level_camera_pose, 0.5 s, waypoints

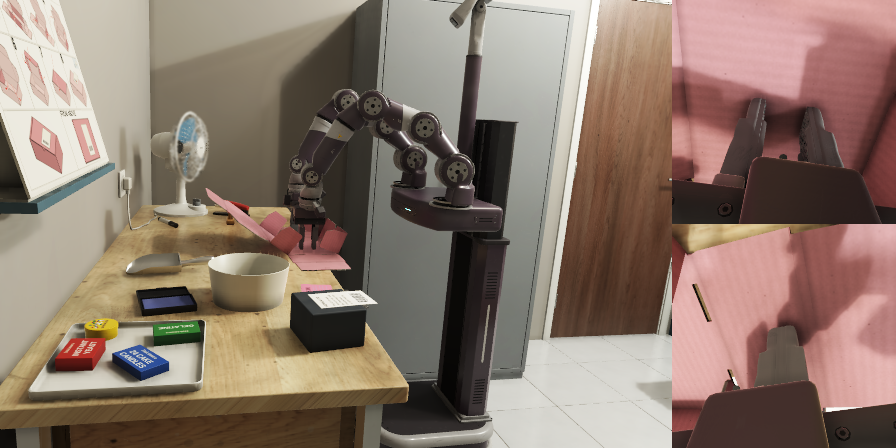R -126 400 1823, -4 97 -22, -24 20 95, 0. L -67 405 1612, -1 100 7, 98 0 22, 29. Base. Camera 1281, 1 20 98, 100 -6 0
R468600706496597478476520595000 L483601653499600507598500522029 B500500500

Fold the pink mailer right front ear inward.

R473594706500598478416511553000 L483603653498600507598500522029
